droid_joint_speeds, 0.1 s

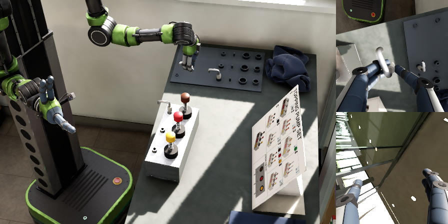R joints 21 -18 142 3 -30 -2, 491 -374 630, 68 -24 69, -65 24 72, 126, tips 0 -75 146, 12 74 147, -12 74 147. L joints 18 0 103 -39 -91 -109, 439 412 180, 0 1 -100, -7 100 1, 8, tips 0 13 145, 12 -13 147, -12 -13 146. Torso joints 793. Base. Camera 1275 -983 1551, -40 58 -71, 84 55 -3

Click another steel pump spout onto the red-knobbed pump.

[0.00, 0.00, 0.00, 0.00, 0.00, 0.00, 0.00, 0.000, 0.000, 0.000, 0.000, 0.000, 0.000, 0.000, 0.000, 0.000, -0.62, -0.05, 0.19, -0.06, -0.39, 0.20, 1.00, 0.000, 0.000, 0.000, 0.000, 0.000, 0.000, 0.000, 0.000, 0.000, 0.000, 0.000, 0.000, 0.00]
